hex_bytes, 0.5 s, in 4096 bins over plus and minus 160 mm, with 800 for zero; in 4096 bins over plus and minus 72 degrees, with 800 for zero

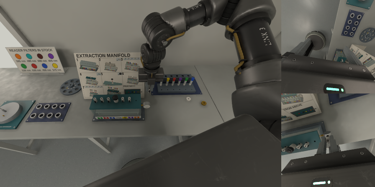R 46 428 367, 1 100 0, 100 -1 2, 13. L -525 241 118, 0 100 0, 3 0 100, 110. Base. Head -21 52. Camera 622, 0 79 62, 100 0 0

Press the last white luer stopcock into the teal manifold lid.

6C75138B3800800800FFF8047FF802800800800000800800800800800
